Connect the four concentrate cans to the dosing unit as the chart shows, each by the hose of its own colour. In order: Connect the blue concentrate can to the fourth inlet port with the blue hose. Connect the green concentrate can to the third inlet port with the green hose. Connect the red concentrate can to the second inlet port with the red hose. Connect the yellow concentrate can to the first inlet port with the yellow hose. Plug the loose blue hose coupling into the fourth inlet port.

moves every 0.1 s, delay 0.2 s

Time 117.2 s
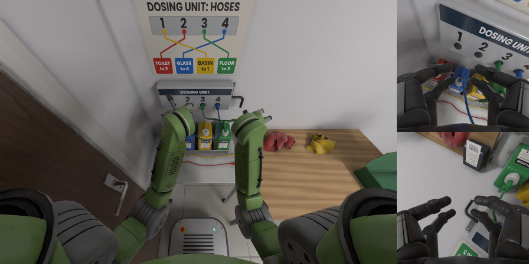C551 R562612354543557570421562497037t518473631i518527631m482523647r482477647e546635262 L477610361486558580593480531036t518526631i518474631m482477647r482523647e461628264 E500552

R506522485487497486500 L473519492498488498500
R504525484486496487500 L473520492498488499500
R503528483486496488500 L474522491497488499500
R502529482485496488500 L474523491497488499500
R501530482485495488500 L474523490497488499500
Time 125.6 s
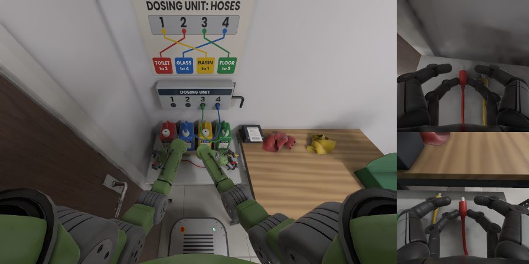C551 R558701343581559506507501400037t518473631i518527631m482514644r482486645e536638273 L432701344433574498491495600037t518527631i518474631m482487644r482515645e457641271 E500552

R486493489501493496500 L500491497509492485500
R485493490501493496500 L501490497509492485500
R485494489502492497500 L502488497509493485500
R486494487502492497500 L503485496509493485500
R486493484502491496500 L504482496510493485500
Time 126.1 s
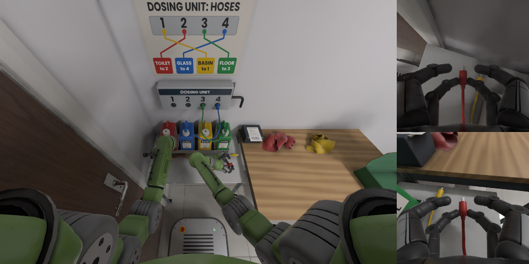C551 R550696339582554518520502402037t518473631i518527631m482514644r482486645e537640265 L432697342455589503475484595037t518527631i518474631m482487644r482515645e453642264 E500552

R485492484503490496500 L504480497511494485500
R484491482503489496500 L504478498512494486500
R483489482503488496500 L505476498512494487500
R481486481503487497500 L506473498513493487500
R479482482504486498500 L507471499513493487500
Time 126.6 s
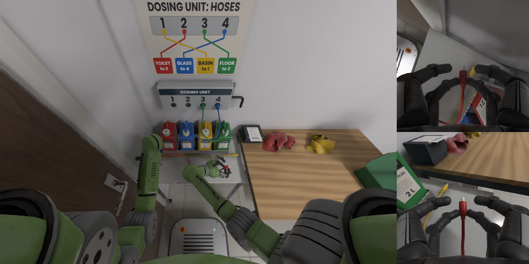C551 R541692332581547536538505408037t518473631i518527631m482514644r482486645e540642256 L435687342479596517459475588037t518527631i518474631m482487644r482515645e451643257 E500552

R476477483504485499500 L507470500513492488500
R473472485503485500500 L507471501512490490500
R470465488502484502500 L508474503511489491500
R467460491500484504500 L508478505510488492500
R466458494499485506500 L507481507509488494500
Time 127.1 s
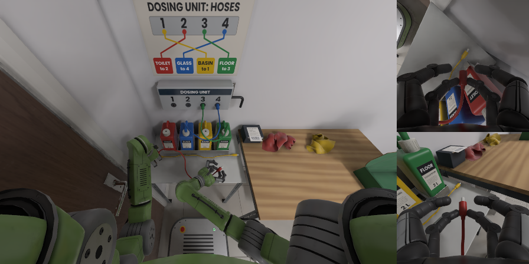C551 R528681324569543558561509421037t518473631i518527631m482514644r482486645e547641246 L439672343494593537441467574037t518527631i518474631m482487644r482515645e450643250 E500552

R466456497498486507500 L507483507508488495500
R468455500497486507500 L507483507507489495500
R470454501497486507500e498488501 L507482507507490494500
R473452502497485508500e498487501 L508480507507490494500e500499500
R474451503498485508500 L509478507507489494500e500501506
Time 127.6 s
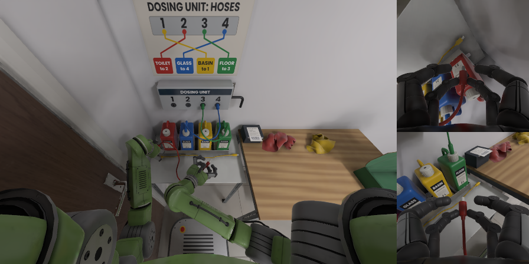C551 R511659323546552572578515440037t518473631i518527631m482514644r482486645e551636244 L442663347495587549424465554037t518527631i518474631m482487644r482515645e451644248 E500552

R477450504498484507500 L510475507507489494500e500501509
R480450506499484506500 L510472508507488493500e501500510
R484450510500485505500 L511469509509487492500e501497510
R487454513501486504500 L510467509510487491500e501498510
R491458518502487503500 L510466509510487491500e502498511
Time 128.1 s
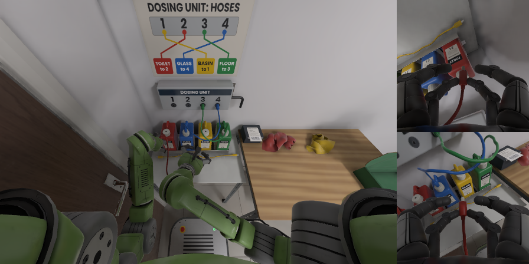C551 R498634326518558579590523462037t518473631i518527631m482514644r482486645e549631245 L447651352494581558411469533037t518527631i518474631m482487644r482515645e451644251 E500552

R494463521502489501500 L509466510510487490500e502498513
R496468527502491499500 L508467510511488489500e502498512
R495474532503492497500 L507469511511489489500e502498512
R493481540502491495500 L506478514508490490500e502498514
R492488547501491493500 L505490517505491490500e502498515
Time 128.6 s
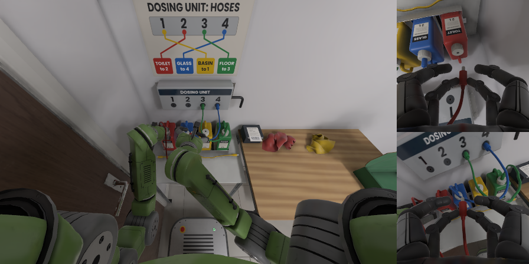C551 R493615338501557582595525481037t518473631i518527631m482514644r482486645e542627249 L451633357493570571402482507037t518527631i518474631m482487644r482515645e452642257 E500552

R492497552500492493500 L504506519501493492500
R492505553499493493500 L502518520497495494500
R493510548498494495500 L501525518495497496500
R495514542498495497500 L500528515494498497500
R497515532498496498500 L500526510494499498500
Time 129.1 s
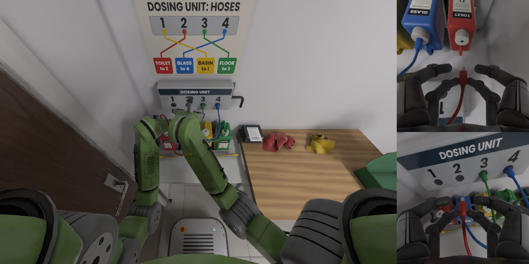C551 R489612363497558582599513494037t518473631i518527631m482514644r482486645e532622263 L453634367493570571400496493037t518527631i518474631m482487644r482515645e453642264 E500552

R498513523498497499500 L500522506495499498500
R499508512 L500512502497500499500
L500504500
hold
hold
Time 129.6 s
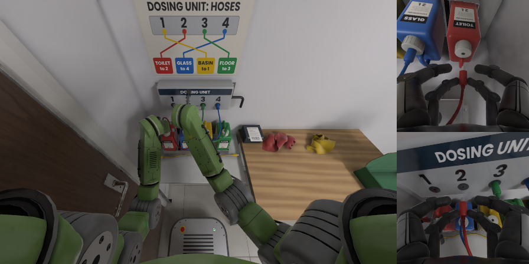C551 R487617376494561579599511499037t518473631i518527631m482514644r482486645e529620273 L453645371494576565400499492037t518527631i518474631m482487644r482515645e453642267 E500552

hold
L501500499
R501501499
hold
R501500498
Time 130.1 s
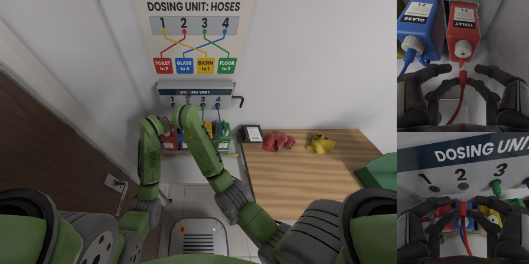C551 R487618376494561579599511499037t518473631i518527631m482514644r482486645e529621273 L453645371494576565400499492037t518527631i518474631m482487644r482515645e453642267 E500552

hold
hold
hold
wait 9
R502500507500500501500 L501506497499500499500
R503500515500501502500 L501512496498500499500
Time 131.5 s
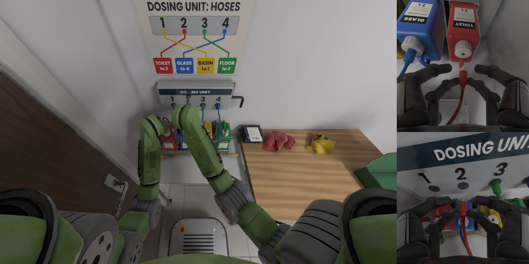C551 R487618376494561579599511499037t518473631i518527631m482514644r482486645e529621273 L453645371494576565400499492037t518527631i518474631m482487644r482515645e453642267 E500552

R502500517500501502500 L500515497498500499500
R501499513500501502500 L500512498
R501499507 L501507498
L501501498
hold
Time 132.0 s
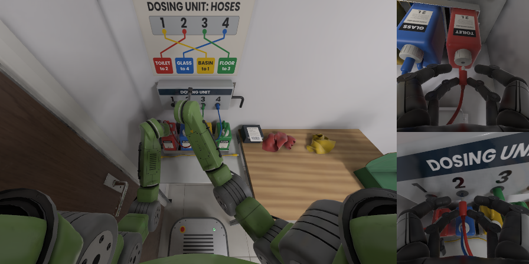C551 R488619382494561579599513497037t518473631i518527631m482514644r482486645e528620276 L453651370495577563400500492037t518527631i518474631m482487644r482515645e452643265 E500552

hold
hold
hold
hold
hold
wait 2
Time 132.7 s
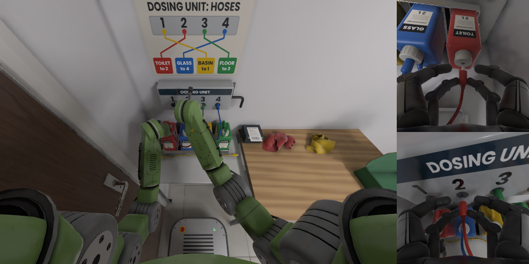C551 R488618383494561579599514498037t518473631i518527631m482514644r482486645e528620277 L453651370495577563400500492037t518527631i518474631m482487644r482515645e452643265 E500552

hold
R500500500 L501501500500500499500
R500500501501501500500 L501503501
R500500502 L501504501
R501499503 L501504500
R501499503 L501504499
R501499504 L501504499
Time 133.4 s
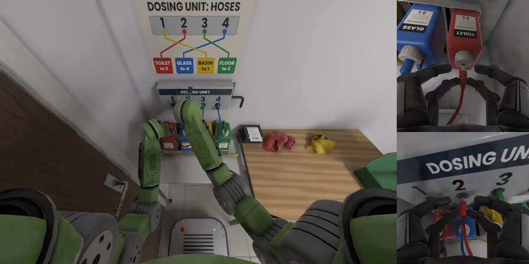C551 R488618383494560580599514497037t518473631i518527631m482514644r482486645e528620277 L453652371496577563400501492037t518527631i518474631m482487644r482515645e452643265 E500552

R501499504 L500504499
R501499505 L500506498
hold
L501505500
hold
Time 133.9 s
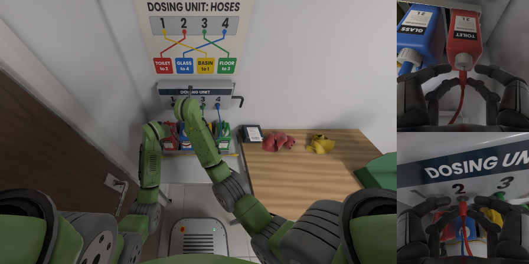C551 R488618386494560580599514497037t518473631i518527631m482514644r482486644e527619280 L453654371496577564400501492037t518527631i518474631m482487644r482515645e452644265 E500552

hold
R500500504 L500500500
R500500506 L500496500
L500492501
L501490500
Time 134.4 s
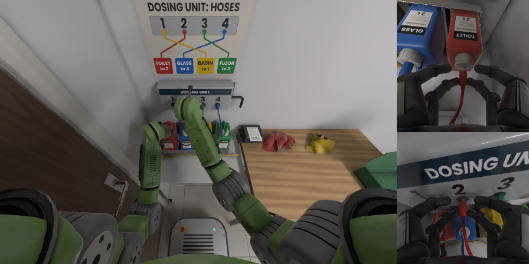C551 R488618387494560580599514497037t518473631i518527631m482514644r482486644e527619281 L453654371496577564400501492037t518527631i518474631m482487644r482515645e452644265 E500552

R501499500 L501493499499500500500
R501500499
R501500499 L500499500
hold
hold
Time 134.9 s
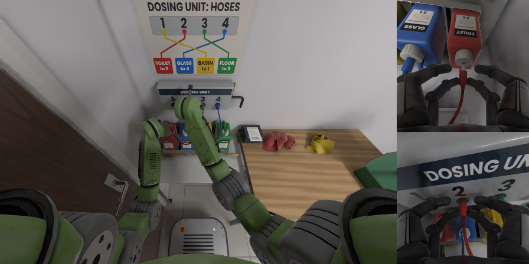C551 R488618387494560580599514497037t518473631i518527631m482514644r482486644e527619280 L453651371496578563400501493036t518526631i518474631m482487644r482515645e452643266 E500552

hold
hold
hold
L502499499
hold
hold
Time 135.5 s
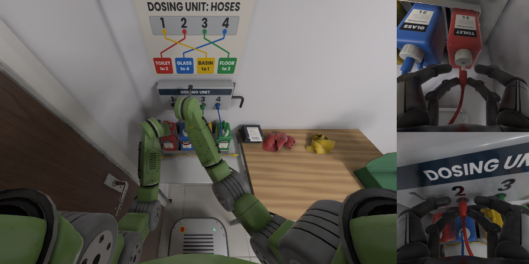C551 R488618387494560580599514497037t518473631i518527631m482514644r482486644e527619280 L453651371496578563400501493036t518526631i518474631m482487644r482515645e452643266 E500552

hold
L501502500499500500500
L501504501498500500500
L500505501
L500504501499500500500
L501504500
